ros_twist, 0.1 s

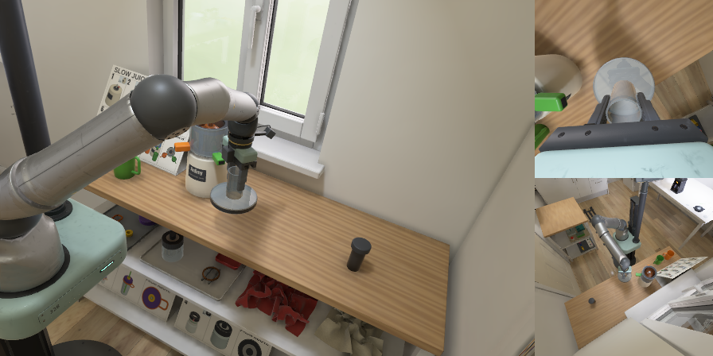R 277 466 169, 0 0 -100, 86 -51 0, 48. Camera 656 -303 749, -29 79 -54, 89 43 14

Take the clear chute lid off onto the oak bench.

twist: {linear: {x: 0.028, y: -0.002, z: -0.224}, angular: {x: -0.01, y: 0.01, z: -0.46}}
gripper: {position: 0.038}
